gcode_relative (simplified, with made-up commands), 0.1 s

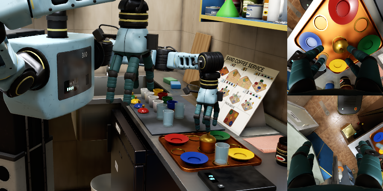R 423 -266 334, 0 0 -100, 0 100 0, 112, tips 19 -66 131, 19 66 131, -19 66 131, -19 -66 131. L 498 225 108, 2 0 -100, 12 99 0, 55, tips 19 36 131, 19 -35 131, -19 -36 131, -19 36 131. Base. Camera 710 -939 526, -35 90 -27, 93 37 3

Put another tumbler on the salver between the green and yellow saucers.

T2 G91 G1 X-17.4 Y15.7 Z-0.5 A0.0 B0.0 C0.0 S55.5
